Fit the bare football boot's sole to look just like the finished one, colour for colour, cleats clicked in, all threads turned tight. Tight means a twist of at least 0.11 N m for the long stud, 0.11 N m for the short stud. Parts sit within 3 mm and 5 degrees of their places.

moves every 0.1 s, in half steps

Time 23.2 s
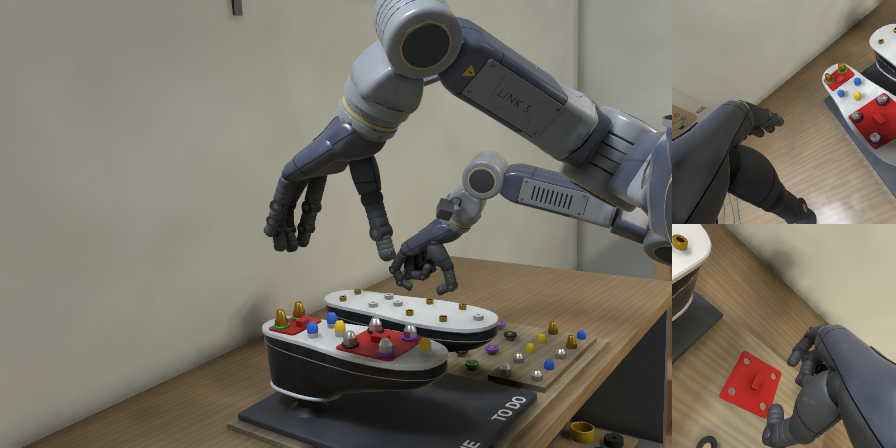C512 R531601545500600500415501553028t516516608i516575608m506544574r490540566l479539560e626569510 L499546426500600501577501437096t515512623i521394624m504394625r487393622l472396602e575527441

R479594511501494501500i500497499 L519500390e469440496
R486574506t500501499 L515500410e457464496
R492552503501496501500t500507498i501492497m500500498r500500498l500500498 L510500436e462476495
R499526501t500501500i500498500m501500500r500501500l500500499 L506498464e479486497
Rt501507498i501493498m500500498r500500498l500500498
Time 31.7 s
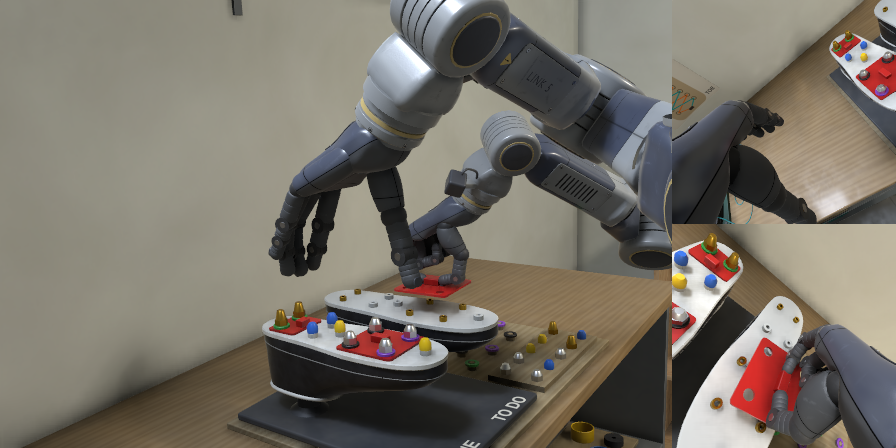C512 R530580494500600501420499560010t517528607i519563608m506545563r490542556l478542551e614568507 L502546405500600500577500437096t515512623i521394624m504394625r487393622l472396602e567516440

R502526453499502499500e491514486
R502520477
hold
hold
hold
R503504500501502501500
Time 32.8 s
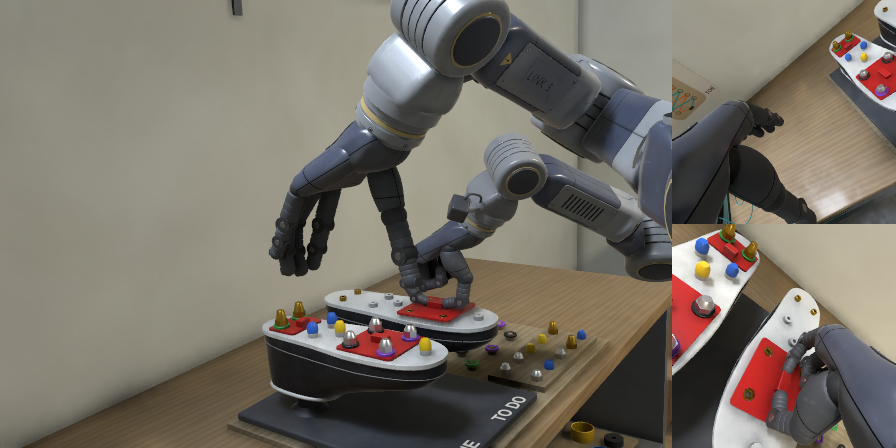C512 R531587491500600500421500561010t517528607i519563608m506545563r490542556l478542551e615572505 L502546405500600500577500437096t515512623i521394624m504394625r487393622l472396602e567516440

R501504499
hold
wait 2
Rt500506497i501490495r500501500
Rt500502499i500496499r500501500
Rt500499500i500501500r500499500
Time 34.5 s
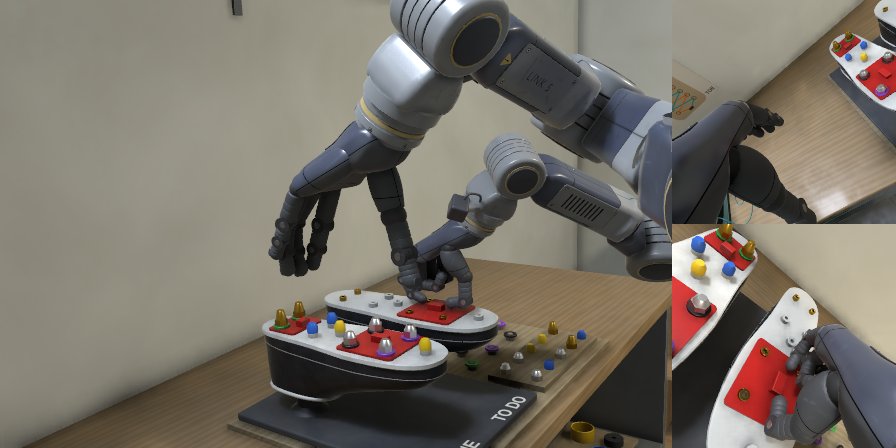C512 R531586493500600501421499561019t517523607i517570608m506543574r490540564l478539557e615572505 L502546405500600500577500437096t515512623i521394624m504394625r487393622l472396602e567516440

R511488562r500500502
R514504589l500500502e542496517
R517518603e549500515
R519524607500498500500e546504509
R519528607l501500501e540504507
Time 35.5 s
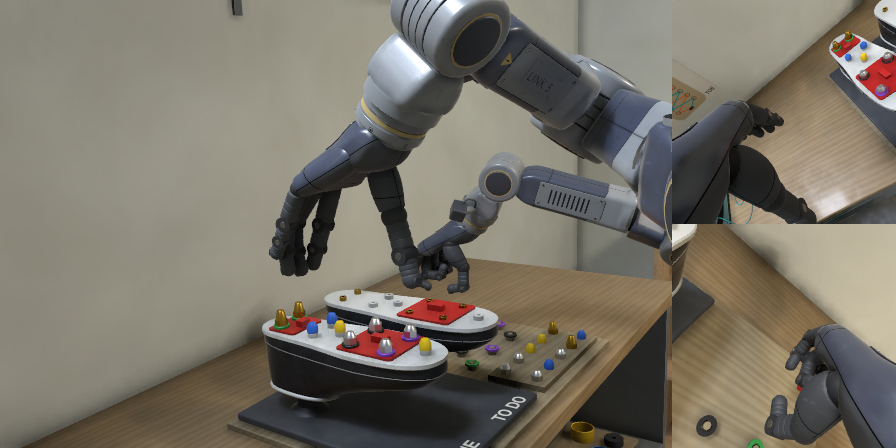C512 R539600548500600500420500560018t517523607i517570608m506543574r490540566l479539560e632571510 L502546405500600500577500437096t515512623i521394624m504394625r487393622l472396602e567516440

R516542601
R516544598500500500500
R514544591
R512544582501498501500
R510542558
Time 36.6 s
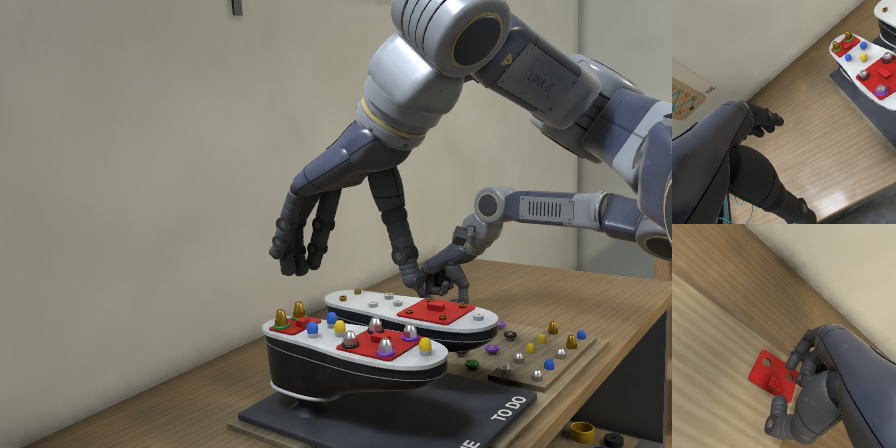C512 R544616577500600500419500559018t517523607i517570608m506543574r490540566l479539560e624566512 L502546405500600500577500437096t515512623i521394624m504394625r487393622l472396602e567516440

hold
hold
R500498494
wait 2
R500498497
hold
R500502497t500501499i500499499
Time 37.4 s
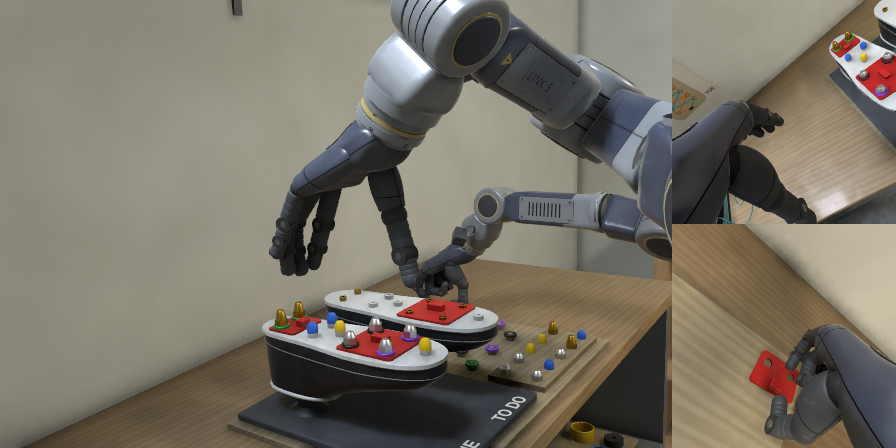C512 R544616577500600500419500559018t517523607i517570608m506543574r490540566l479539560e624566512 L502546405500600500577500437096t515512623i521394624m504394625r487393622l472396602e567516440

R501510499t501505498i501495498m500500499r500500498l500500499
R500518497t500501500i500499500m500500501r500500499l500500499
R500520497t501505499i501496499m500500499r500500499l500500499
R500516497t500501501i500499501m500500501r500500501l500500501
R500510497t500501500i500498500m500501500l500500501
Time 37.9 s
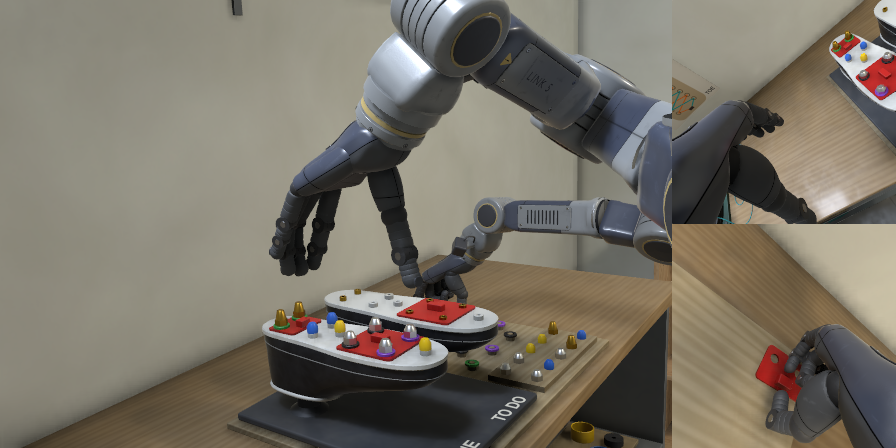C512 R543621577500600500419500559011t517528606i518566607m506543574r490540566l479539559e623567511 L502546405500600500577500437096t515512623i521394624m504394625r487393622l472396602e567516440

Rt501505498i501494498m500500498r500501498l500500498
Rt500501500i500499500m499500500r500501500l501500500
R503498497t500499501i499502501m500500501r500500501
Rl500500501
hold
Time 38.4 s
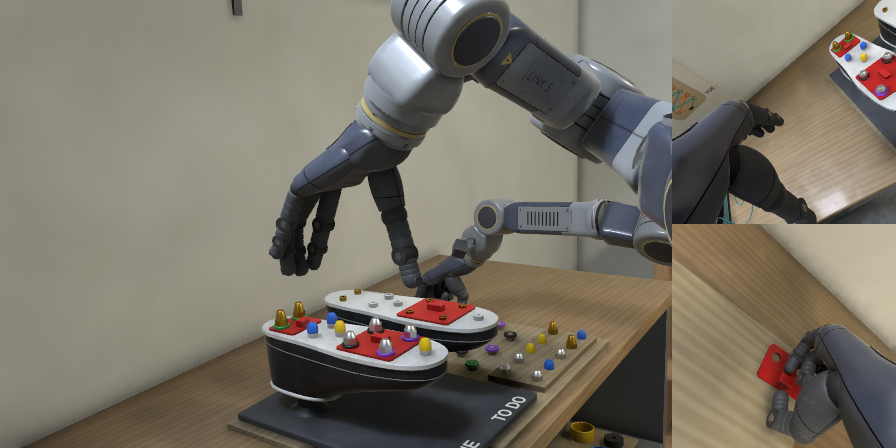C512 R544622577500600500419500559011t517528606i517566607m506544574r490540566l479539559e623567511 L502546405500600500577500437096t515512623i521394624m504394625r487393622l472396602e567516440

hold
hold
Rt500505500i500495500
hold
hold
Ri500495500
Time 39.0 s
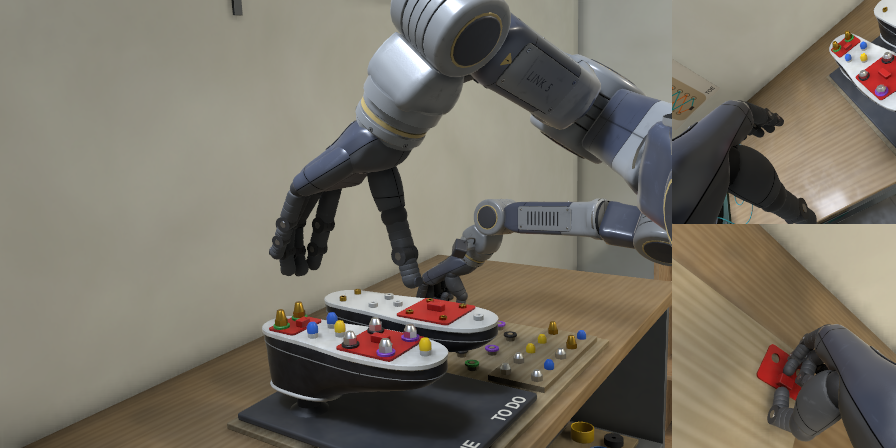C512 R544622577500600500419500559005t517532606i518562608m506544574r490540566l479539559e623567511 L502546405500600500577500437096t515512623i521394624m504394625r487393622l472396602e567516440

Rt500501500
Rt500502500i500495500
Ri500495500
Rt500501499i500498499
Rt501505497i501495497m500500498r500500498l500500498
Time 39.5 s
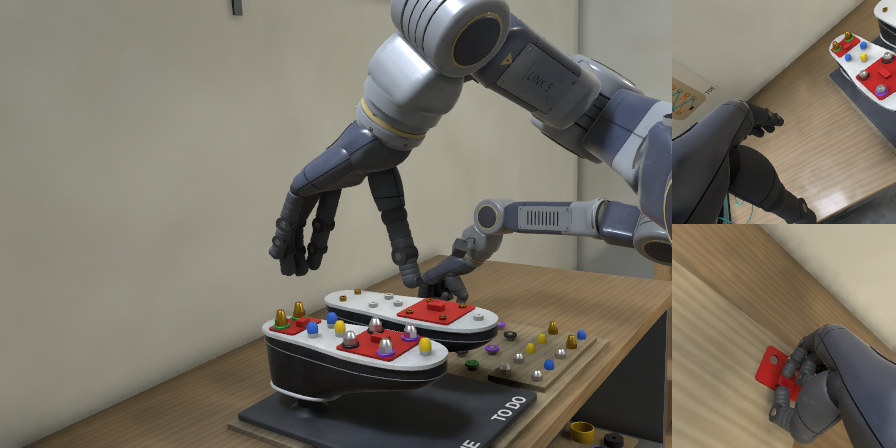C512 R544621577500600500419500559002t517533607i518557608m506544574r490540566l478539559e623567511 L502546405500600500577500437096t515512623i521394624m504394625r487393622l472396602e567516440

Rt502509494i502492494m500500497r500500497l501500497
R500494497t502510495i502491495m500500497
R500474494t501511495i502490495m500500497r500500497l501501497e503486508
R497452489m500500497r500500497
R485434470m500500497l500500498
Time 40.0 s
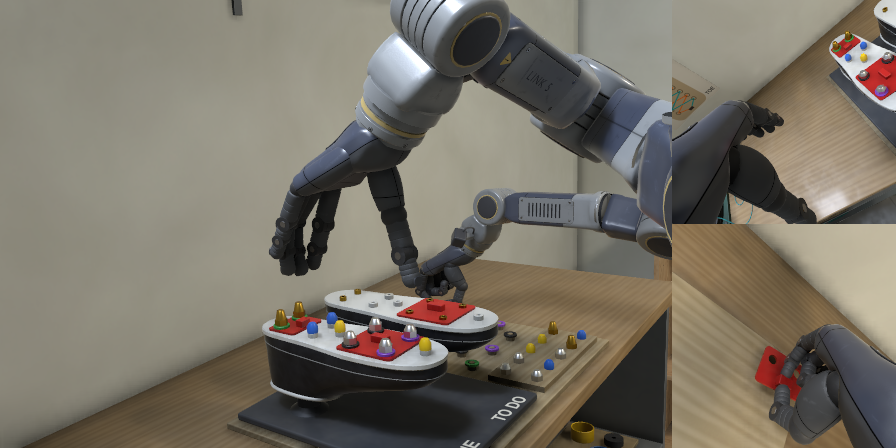C512 R543615576500600500419500559001t518534606i519557608m507544569r490540561l479540555e624565512 L502546405500600500577500437096t515512623i521394624m504394625r487393622l472396602e567516440

R472428447i501489494m500500497r500500497l500500498
R463428431501502499500
R457436420m500500497r500501497l500501498
R452442413e483490504
R451448412m500500497r500501498l500501498e476486502
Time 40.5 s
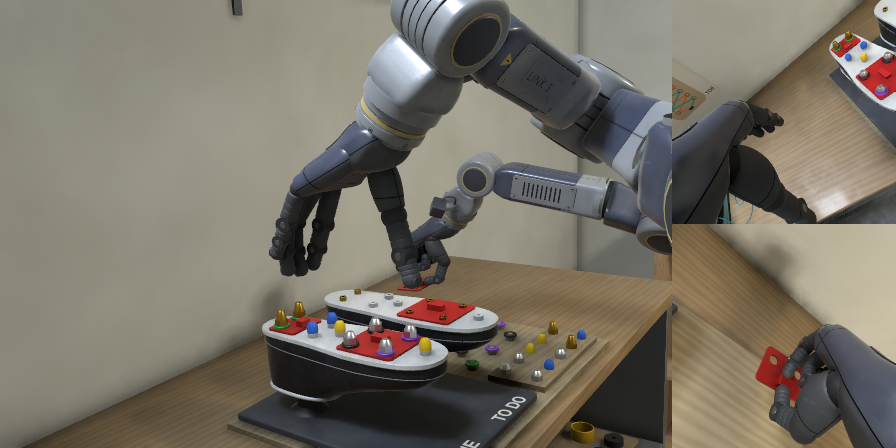C512 R531598556500600501420499560001t517534606i518557608m507544565r490541558l479541552e624564513 L502546405500600500577500437096t515512623i521394624m504394625r487393622l472396602e567516440

R451452412e469486499
R449456407e463486496
R451460406500502500500i502489493m500501499r499501499e456486495
R449462405e450484492
R448466406
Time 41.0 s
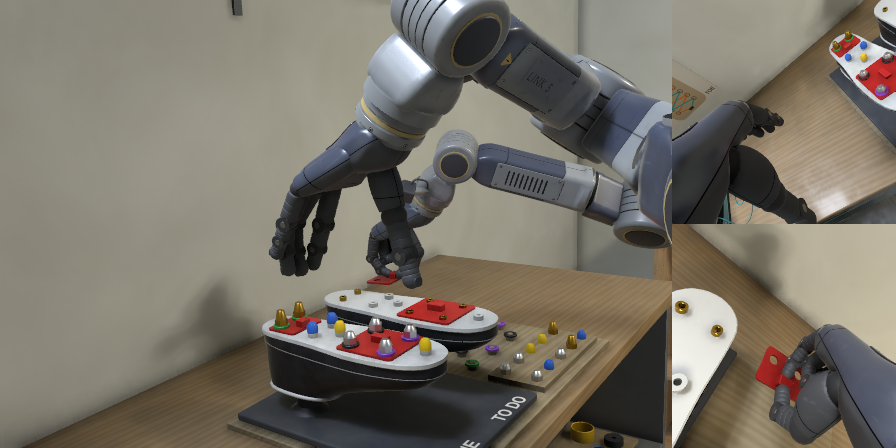C512 R517587531500600501420500561002t517534606i518557608m507545563r490542556l478541551e614561511 L502546405500600500577500437096t515512623i521394624m504394625r487393622l472396602e567516440

R449470407
R451476409497500500500
R455484418
R468498438e462490482
R480510460e478496488
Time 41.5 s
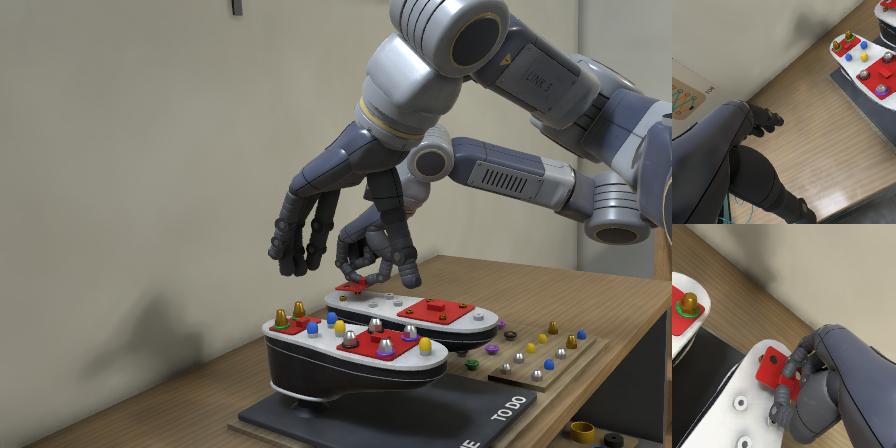C512 R506583511500600500421500561002t517534606i518557608m507545563r490542556l478541551e601557506 L502546405500600500577500437096t515512623i521394624m504394625r487393622l472396602e567516440

R492508482
hold
hold
hold
hold
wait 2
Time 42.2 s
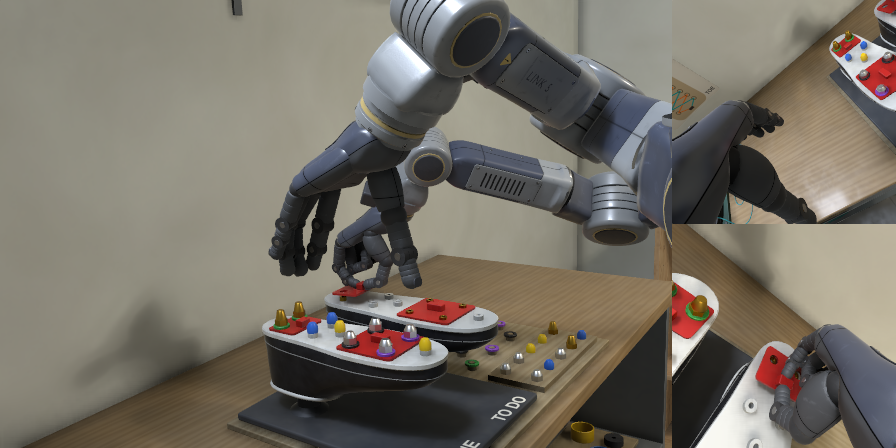C512 R505584510500600500420500561002t517534606i518557608m507545563r490542556l478541551e600557506 L502546405500600500577500437096t515512623i521394624m504394625r487393622l472396602e567516440

R503500500
hold
hold
R501498499501502501500
R500504500503504506500
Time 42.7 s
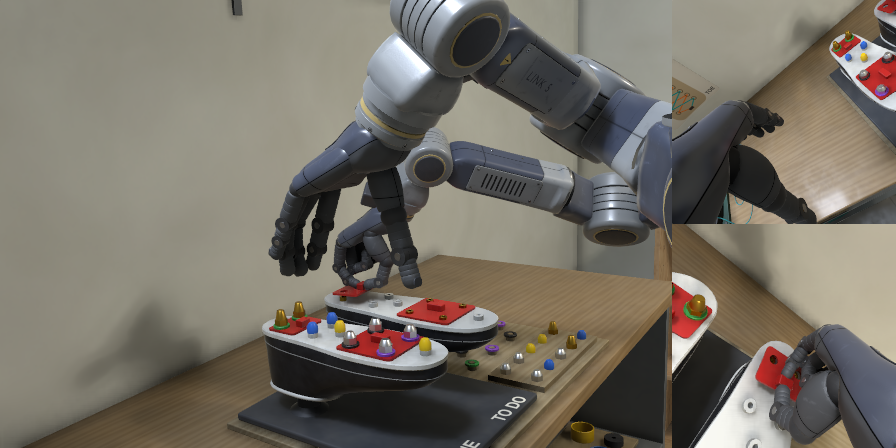C512 R505584510499600500421499561002t517534606i518557608m507545563r490542556l478541551e600558506 L502546405500600500577500437096t515512623i521394624m504394625r487393622l472396602e567516440

R500510503505504507500
R500512503502504504500
R500510500
R501510499
R501512499
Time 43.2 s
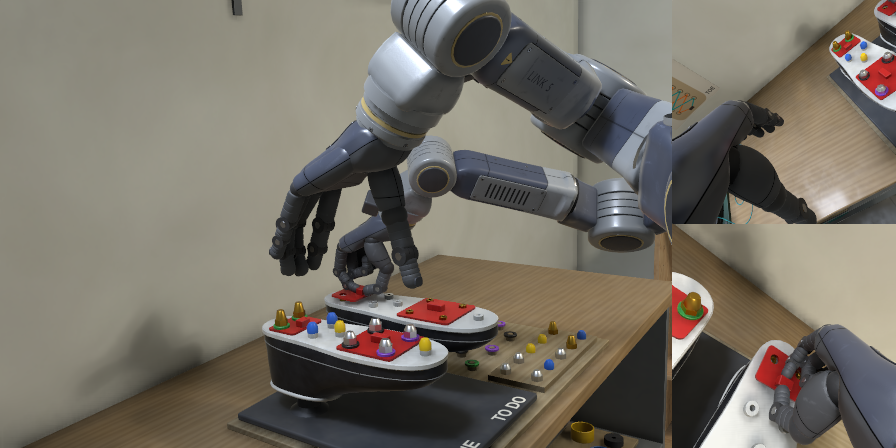C512 R505587511496600501423496563002t518534606i519557608m507545563r490542556l478541551e602560505 L503546405500600500577500437096t515512623i521394624m504394625r487393622l472396602e567516440

hold
hold
hold
R501504496500496497500
R503498494500494497500
R501498496
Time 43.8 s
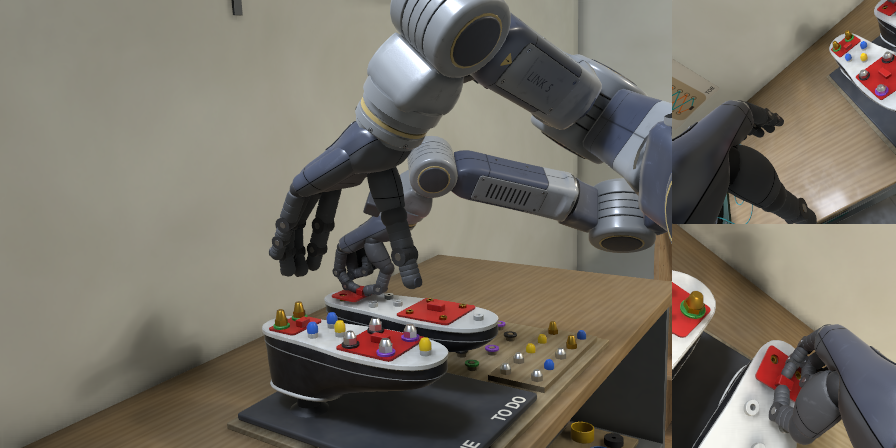C512 R505587511496600502421496561002t518534606i519557608m507545563r490542556l478541551e602560505 L502546405500600500577500437096t515512623i521394624m504394625r487393622l472396602e567516440

hold
hold
hold
R501498496
hold
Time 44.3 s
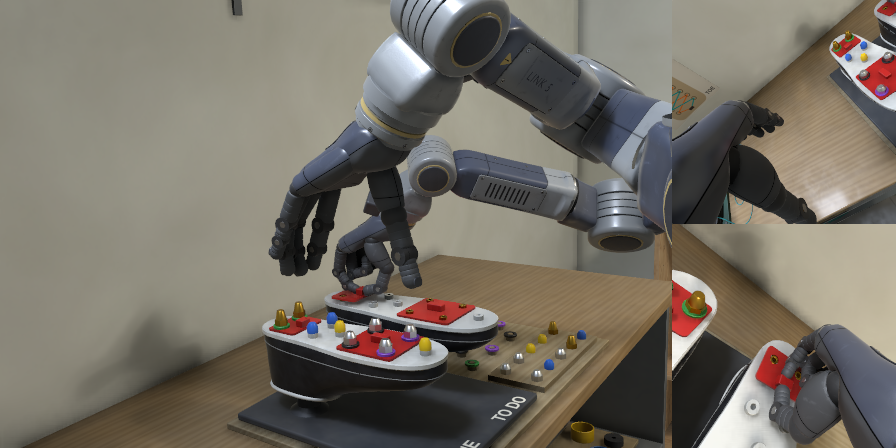C512 R505587510497600501421496561002t518534606i519557608m507545563r490542556l478541551e602560505 L502546405500600500577500437096t515512623i521394624m504394625r487393622l472396602e567516440

R503498497
R504498498
hold
R503500500
R501504499
R503508497
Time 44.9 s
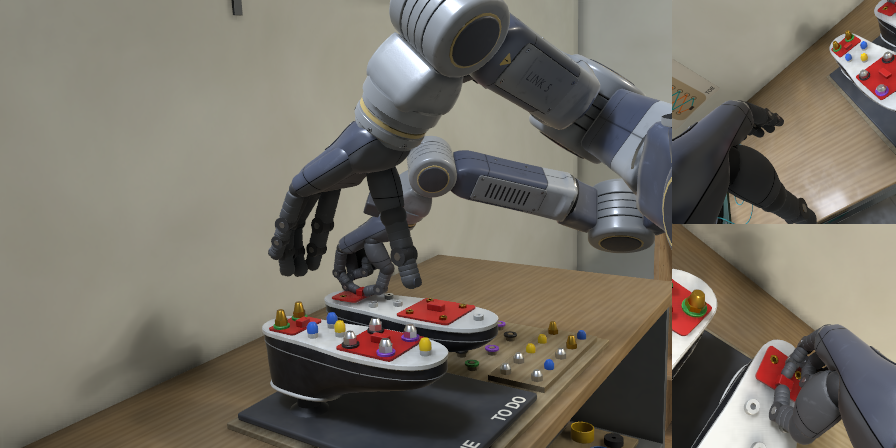C512 R505587511497600501421497561002t518534606i519557608m507545563r490542556l478541551e602560505 L502546405500600500577500437096t515512623i521394624m504394625r487393622l472396602e567516440

R503506497
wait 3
Rt500505498i501494497
Rt500499500i500499500
Rt500498500i500501500
R501500499t500497500i500503500
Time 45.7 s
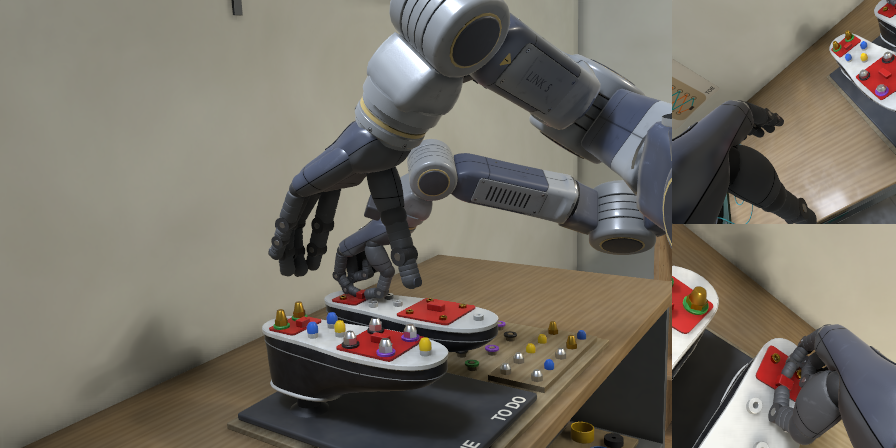C512 R505588510497600501421497561004t518533606i518558608m507545563r490542556l478541551e602561505 L502546405500600500577500437096t515512623i521394624m504394625r487393622l472396602e567516440

Rt500496500i500504500
Rt500492502i499510500m500499503r500499502l500499501
Rt499490501i498514499m500499507l501497503
Rt499494500i498513499m500498507r500499506l500498505
Rm500500506r500499504l500499503
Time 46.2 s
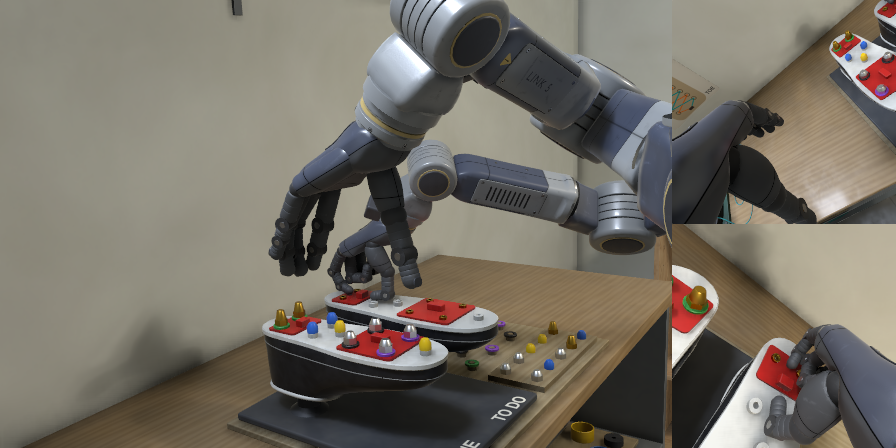C512 R505588510497600501421497561021t517522607i517573607m507543570r490540561l478539555e602561505 L502546405500600500577500437096t515512623i521394624m504394625r487393622l472396602e567516440

Ri500500501m500500505l500500502
R503488497500496500500i500497501r500500502l501500502
R503470497500492500500
R501448499500484497500i500498500r500500502l501500502
R499432499498472496500r500500502e492458514
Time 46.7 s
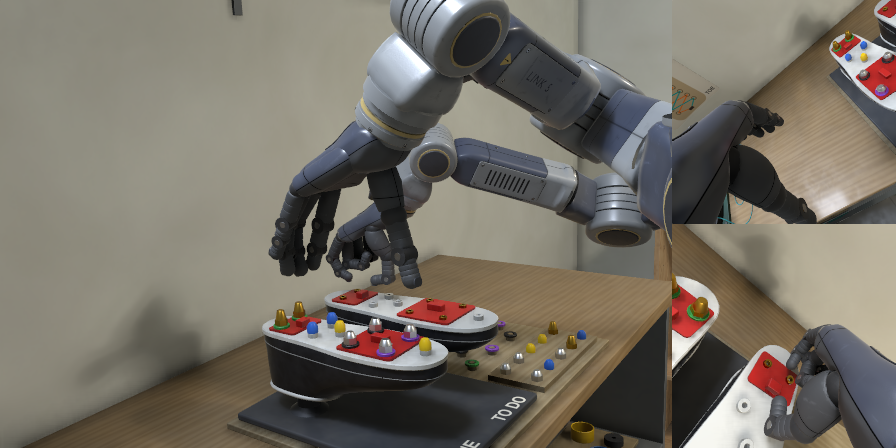C512 R505580510498600501415498553020t517523607i517571608m507543574r490540564l479539558e602558506 L502546405500600500577500437096t515512623i521394624m504394625r487393622l472396602e567516440

R500438497498468496500r500500502l500500502e495458514
R501460499500476497500r500500502
R501482499500484497500
R501494499
hold
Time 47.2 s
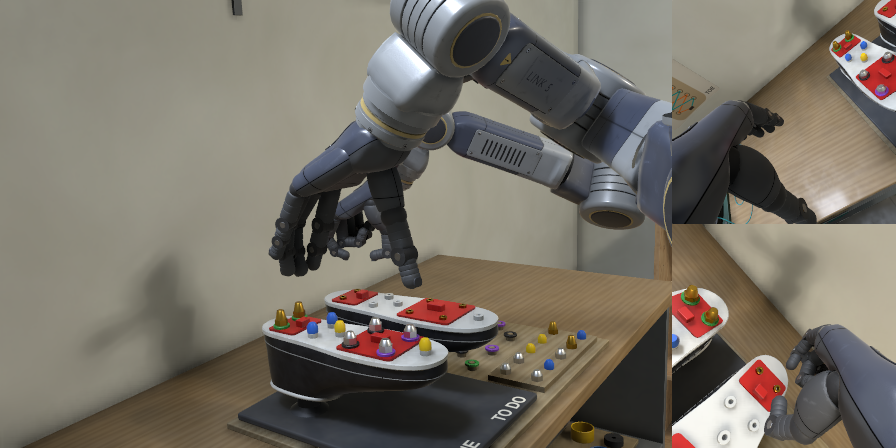C512 R505573510500600500408500538019t517523607i517571608m507543574r490540566l478539559e601552508 L502546405500600500577500437096t515512623i521394624m504394625r487393622l472396602e567516440

hold
R501494499 L501494499
R501482499e500484500 L501482499e499486501
R501466499e500466500 L501466499e499468501
R503452497e500456500 L501454496e499456499
R503448497e497456500 L501448496e499456499
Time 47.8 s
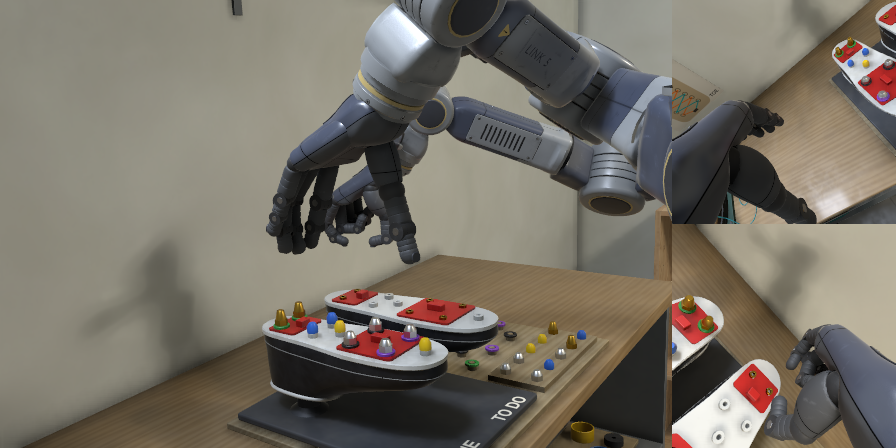C512 R505566511500600500408500539019t517523607i517571608m507543574r490540566l478539559e601545509 L502539405500600500577500437096t515512623i521394624m504394625r487393622l472396602e567510440

R501454499e497462500 L503454497e497462500
R500462497e499464499 L501462499e499466501
R500466497e500466497 L501466499e499466501
R500476497e503470497 L501476499e501468501
R503490497
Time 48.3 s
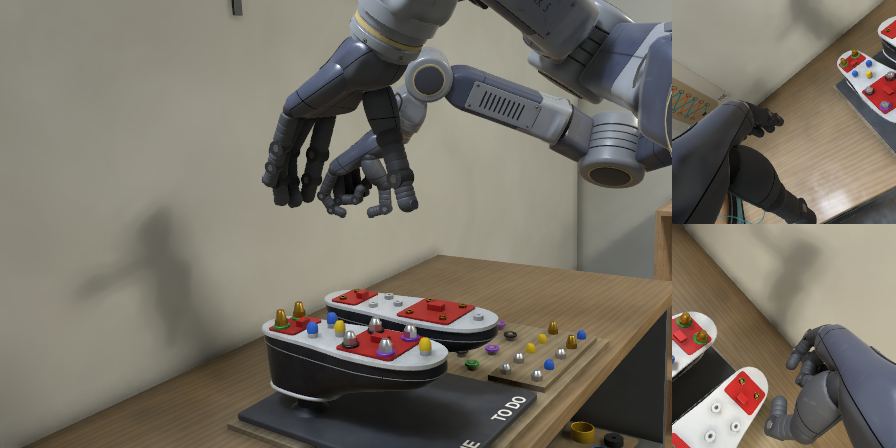C512 R504556510500600500408500539019t517523607i517571608m507543574r490540566l478539559e601535508 L502529405500600500577500437096t515512623i521394624m504394625r487393622l472396602e567499440

hold
L501498499
hold
hold
R519498503
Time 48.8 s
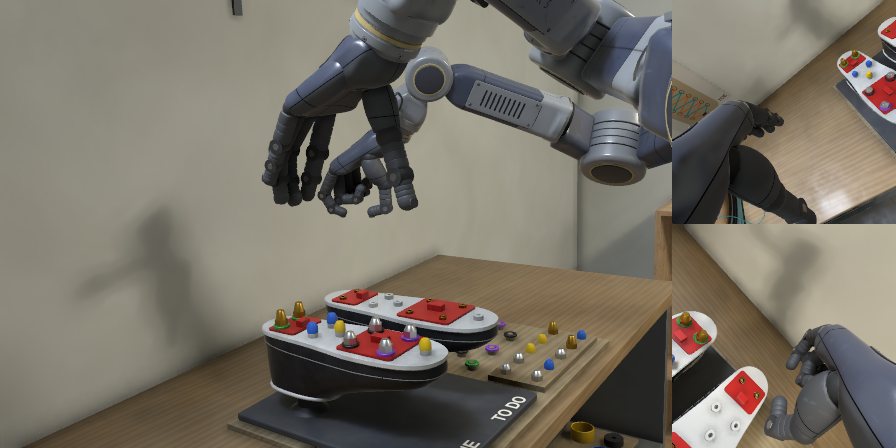C512 R505556510500600500408500539019t517523607i517571608m507543574r490540566l478539559e601535508 L502529405500600500577500437096t515512623i521394624m504394625r487393622l472396602e567499440

R539504511501502501500
R560528520
R575554525500502500500
R580570528499504499500e582558505
R580576528500504500500e585558496
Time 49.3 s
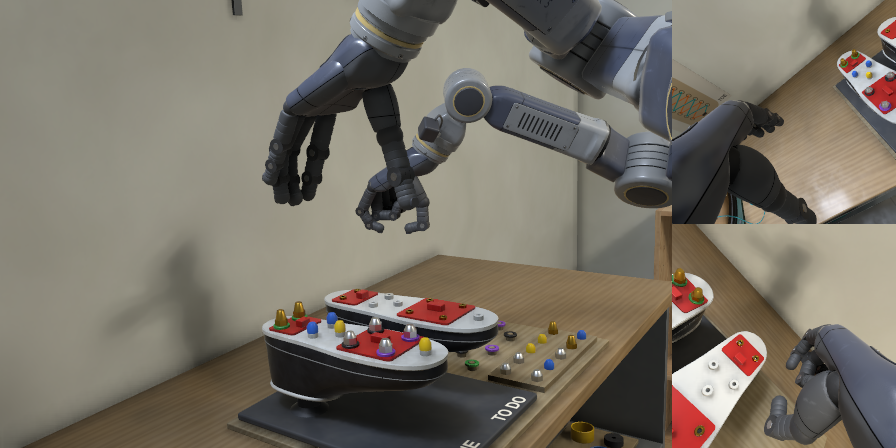C512 R521567516500600500409500541019t517523607i517571608m507543574r490540566l478539559e617546511 L502529405500600500577500437096t515512623i521394624m504394625r487393622l472396602e567499440

R579580526500504500500e584562485
R576582526e580560475
R575584525499502499500e576556467
R573586524500504500500e572554460
R570588524500504500500
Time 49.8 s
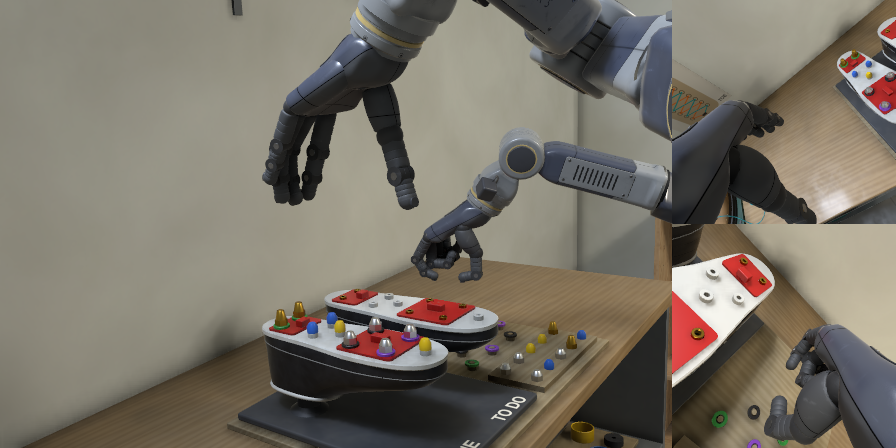C512 R542590524499600500410499544019t517523607i517571608m507543574r490540566l478539559e640563503 L502529405500600500577500437096t515512623i521394624m504394625r487393622l472396602e567499440

R568588524501504499500
R560588520501504499500
R552584515
R537570510500502500500e525520466
R520550505
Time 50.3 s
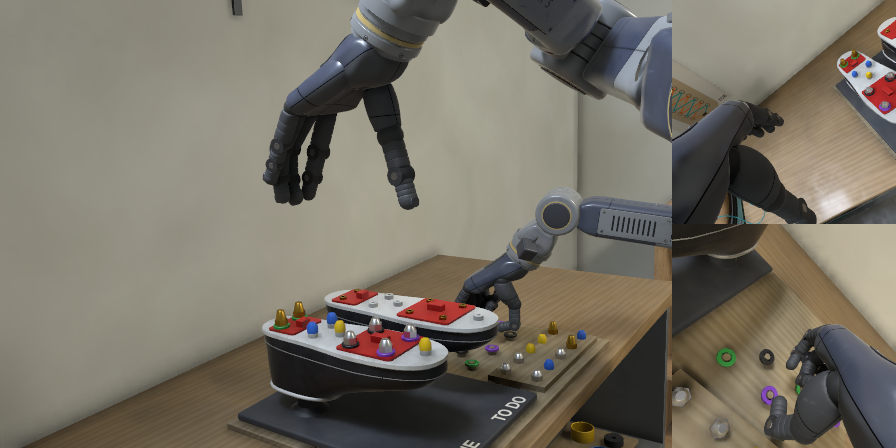C512 R556613529499600500411499546019t517523607i517571608m507543574r490540566l478539559e652573490 L502529405500600500577500437096t515512623i521394624m504394625r487393622l472396602e567499440

R507526501
hold
hold
hold
hold
R503498497
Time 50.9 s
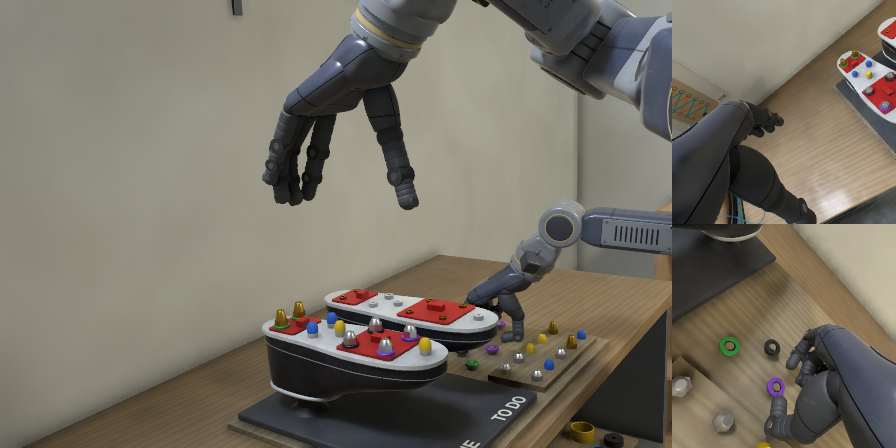C512 R557616530499600500412499547019t517523607i517571608m507543574r490540566l478539559e653574488 L502529405500600500577500437096t515512623i521394624m504394625r487393622l472396602e567499440

R503502497
R501508499
R501512499
R500512497
R500510497
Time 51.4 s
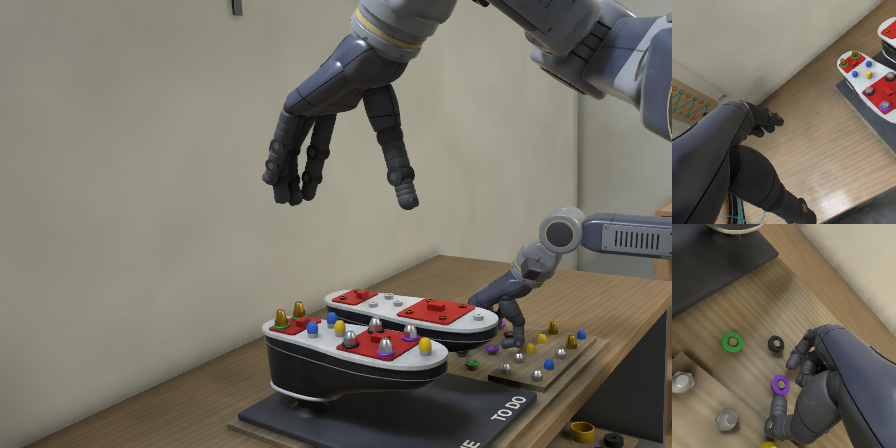C512 R557619530499600500412499547019t517523607i517571608m507543574r490540566l478539559e653575487 L502529405500600500577500437096t515512623i521394624m504394625r487393622l472396602e567499440

R501506499
R501504499
hold
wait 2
Rt501505500i501495500
hold
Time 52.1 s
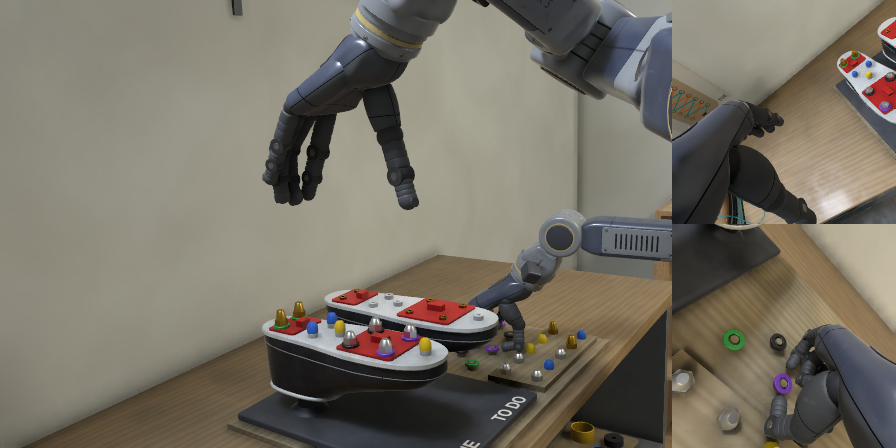C512 R558620530499600500412499547018t517524607i517570608m507543574r490540566l478539559e652575487 L502529405500600500577500437096t515512623i521394624m504394625r487393622l472396602e567499440

Ri501495500
Ri500495500
Rt500501500i500495500
Rt500502500i500495500
Rt500503500i501495500
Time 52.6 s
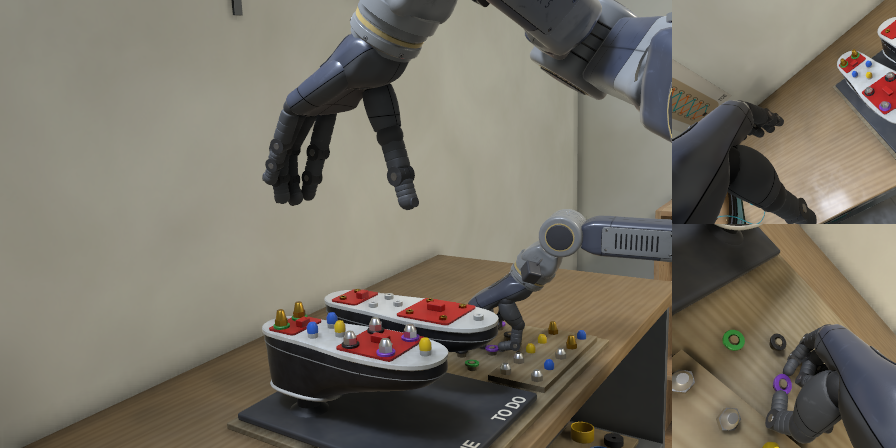C512 R558620530499600500412499547009t517528607i518562608m507543574r490540566l478539559e652575487 L502529405500600500577500437096t515512623i521394624m504394625r487393622l472396602e567499440

Rt500500499i500499499
Rt500502498i501497498m500500498r500500498l501501498
Rm500500497r500500497
R500486497t500504499i500496499m500500497l501500497
R501464496t500503499m500500497r500500497l500500498
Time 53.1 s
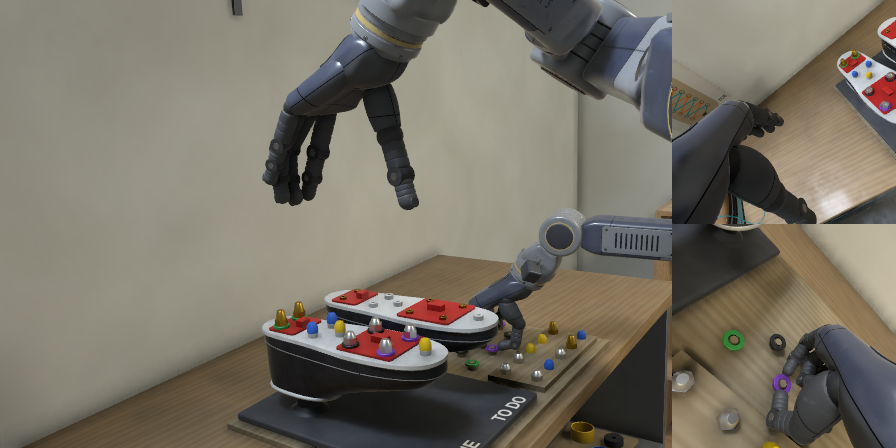C512 R558619530499600500412499547009t518529607i518562608m507543571r490540564l479539557e652575487 L502529405500600500577500437096t515512623i521394624m504394625r487393622l472396602e567499440

R495440485m500500497r500500497l500500498
R483422463i501495498m500500497l500501498
R473416440e480484528
R467418426m500501498r500501498l500501498
R462424417
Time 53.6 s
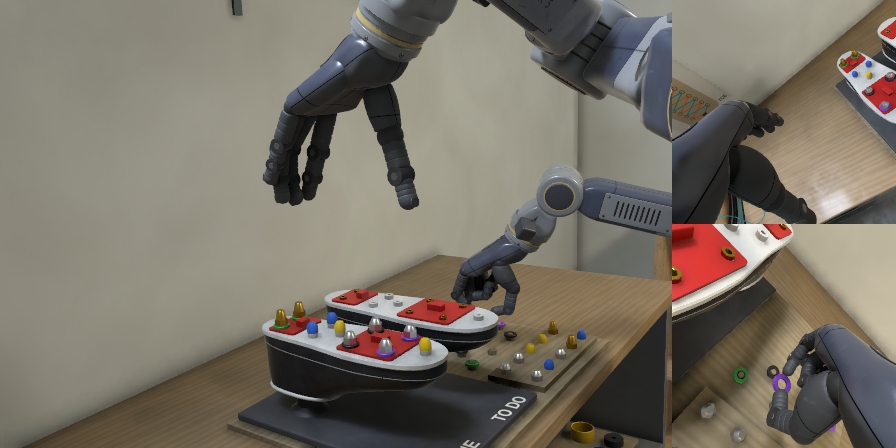C512 R552599519499600500412499547008t518530607i518562609m507544567r490540560l478540554e649572492 L502529405500600500577500437096t515512623i521394624m504394625r487393622l472396602e567499440

R461428413
R461434413
R462444414e436476528
R467462424 L501500496
R476488443
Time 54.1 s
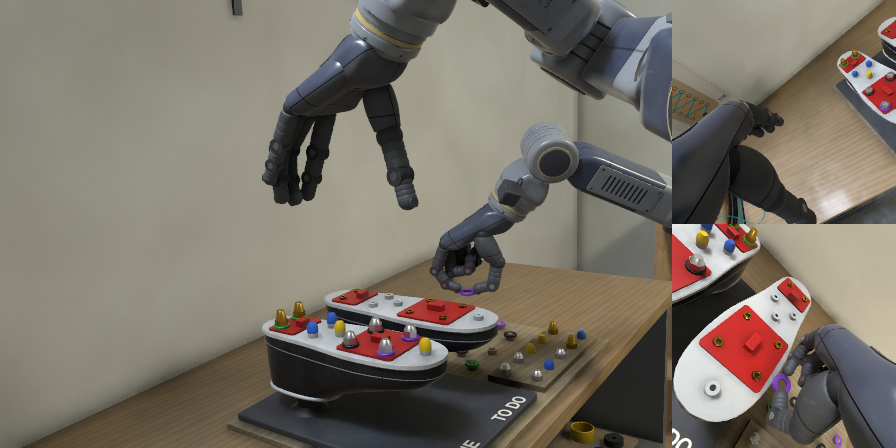C512 R542584496499600500412499547009t518530607i518562609m507544566r490541559l478541553e634568498 L502529405500600500577500437096t515512623i521394624m504394625r487393622l472396602e567499440

R486502465
R495504485
hold
hold
hold
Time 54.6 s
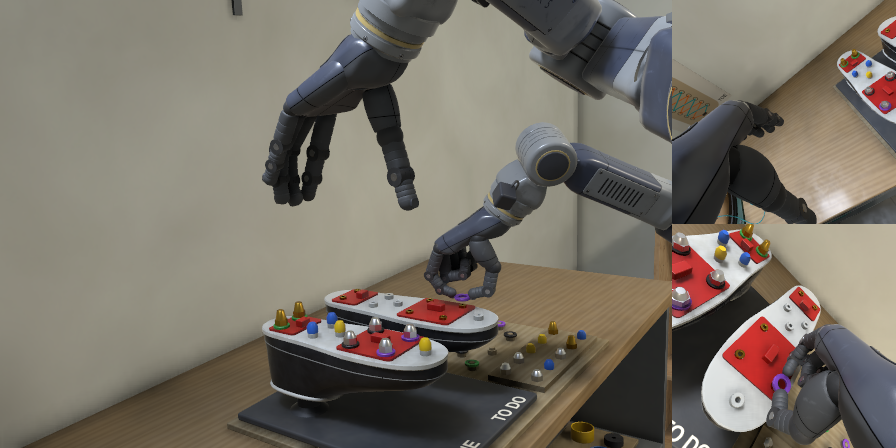C512 R540584492500600500412499547009t518530607i518562609m507544566r490541559l478541553e632568498 L502529405500600500577500437096t515512623i521394624m504394625r487393622l472396602e567499440

R501504499497500500500
R501510499496500502500
R501510499
R503508497
R501506499
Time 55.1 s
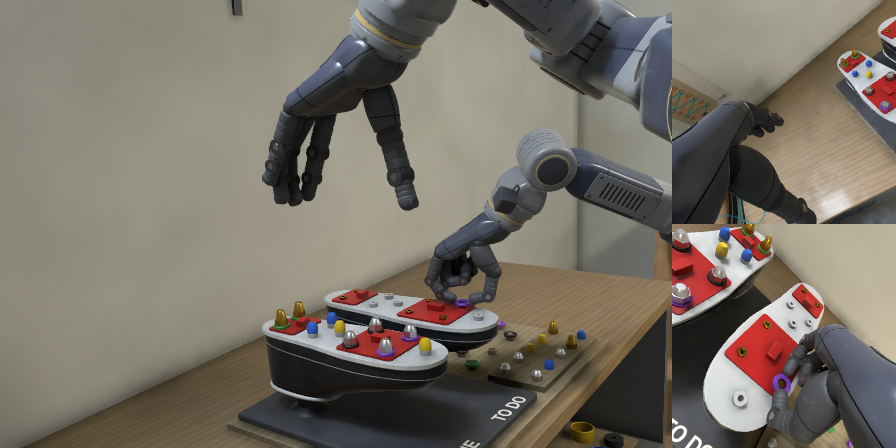C512 R540586492499600498412500547009t518530607i518562609m507544566r490541559l478541553e633569496 L502529405500600500577500437096t515512623i521394624m504394625r487393622l472396602e567499440

R500504497
R500504497
hold
hold
Rt500501499i501496498
Ri500499499
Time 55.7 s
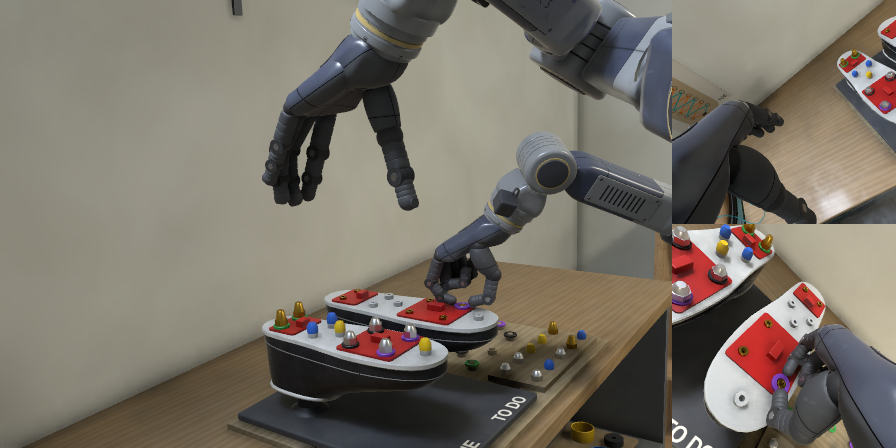C512 R540587492499600498412500547009t518530607i518562609m507544566r490541559l478541553e633570496 L502529405500600500577500437096t515512623i521394624m504394625r487393622l472396602e567499440

Rt500499500i500501500
Rt500498500i500502500
Rt500496500i500504500
Rt499493500i499509499m500499503r500500502l500500502
Rt499495499i499507499m500499505r500500503l500500503
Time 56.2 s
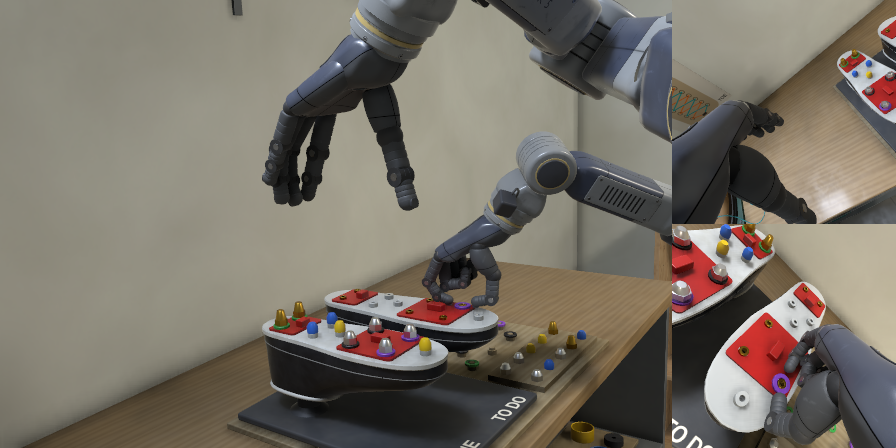C512 R540587492499600498412500547017t517524607i517569608m507544568r490541560l478541554e633570496 L502529405500600500577500437096t515512623i521394624m504394625r487393622l472396602e567499440

Rt499498500m500500506r500500504l500500503
R503496500
R503486508m500500503r500500502l500500502
R504480525r500500502
R508498551501500499500
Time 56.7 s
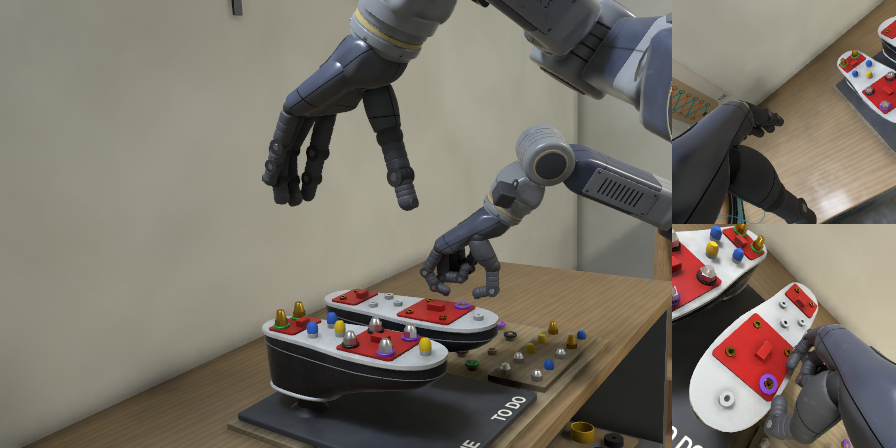C512 R540585496499600498411500546019t517523607i517571608m507543574r490541564l478541558e633568497 L502529405500600500577500437096t515512623i521394624m504394625r487393622l472396602e567499440

R512526573r500500502e529494507
R512546584r500499501l501499501
R514556586
R512566582503500500500
R512572576l500499501
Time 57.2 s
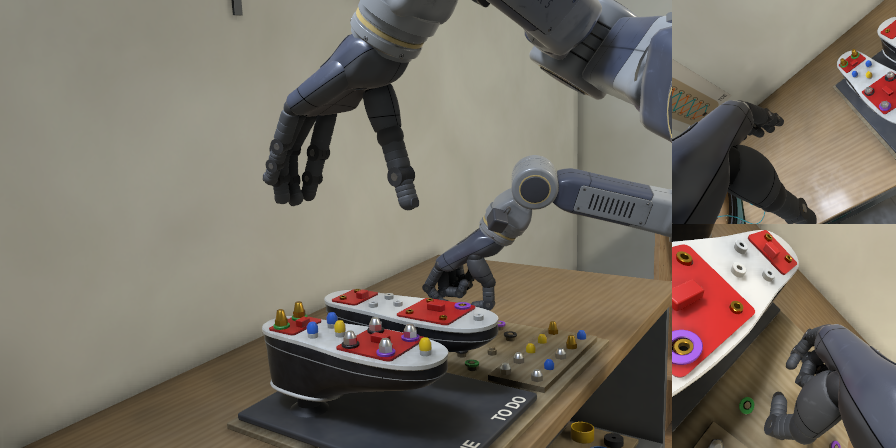C512 R544600519500600499412500547019t517523607i517571608m507543574r490540566l479540559e641569497 L502529405500600500577500437096t515512623i521394624m504394625r487393622l472396602e567499440

R510574563
R508570551e506502497
R506560532
R502544515
R501522501
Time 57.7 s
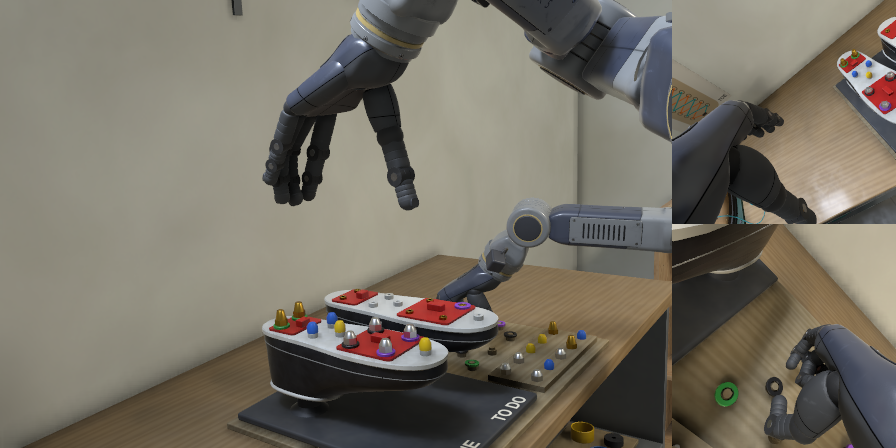C512 R545616530500600499412500547019t517523607i517571608m507543574r490540566l478539560e643571495 L502529405500600500577500437096t515512623i521394624m504394625r487393622l472396602e567499440

R501504499
hold
R500498497
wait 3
R500498497
hold
R500498497
hold
hold
R501504499501500499500
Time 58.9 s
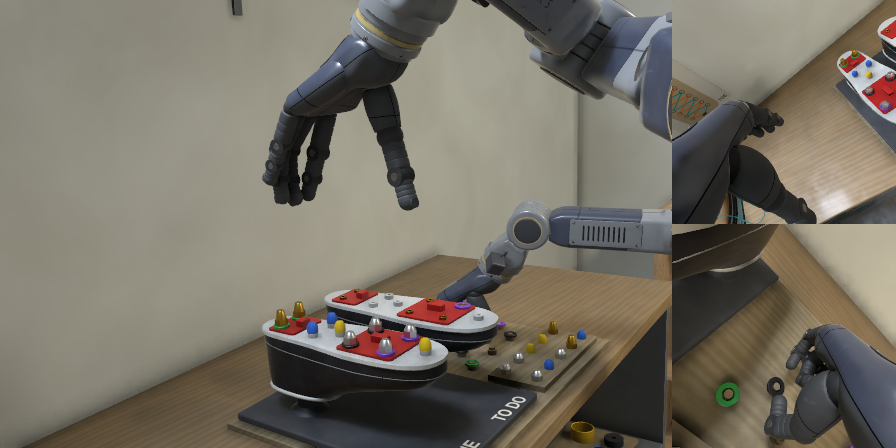C512 R545616530500600500412500547019t517523607i517571608m507543574r490540566l478539560e643571494 L502529405500600500577500437096t515512623i521394624m504394625r487393622l472396602e567499440

R501512499
R500516497
R500514497
R501508496
R501504496
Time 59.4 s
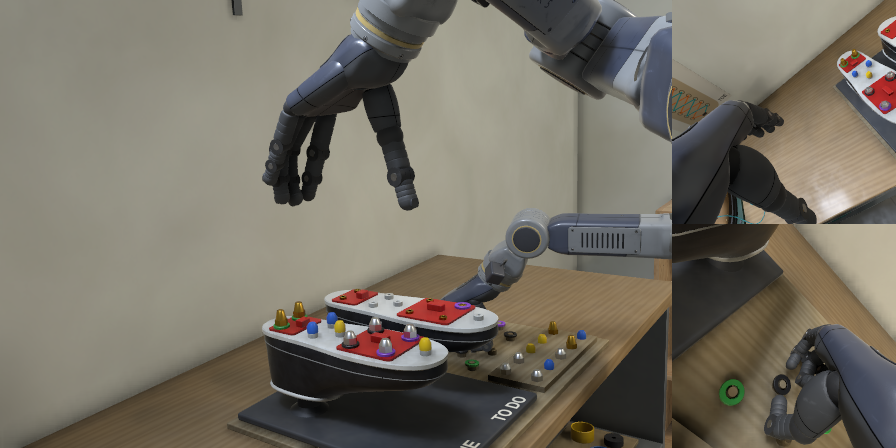C512 R545620530500600500412500547019t517523607i517571608m507543574r490540566l478539560e642572493 L502529405500600500577500437096t515512623i521394624m504394625r487393622l472396602e567499440

R501502499
hold
hold
hold
Rt500505499i500495500
hold
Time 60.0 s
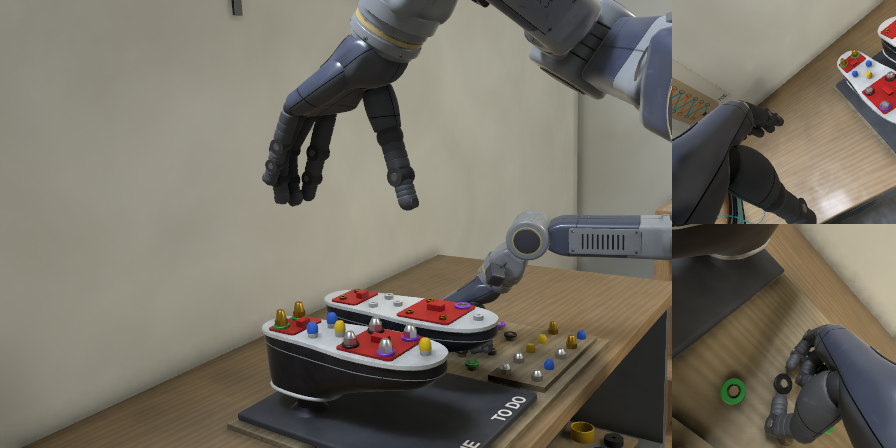C512 R545620530500600500412500547015t517526606i517569608m507543574r490540566l478539560e642572493 L502529405500600500577500437096t515512623i521394624m504394625r487393622l472396602e567499440

Rt501504500i501495500
Ri501495500
Ri501495500
Rt500502500i500495500
Rt500503500i500495500
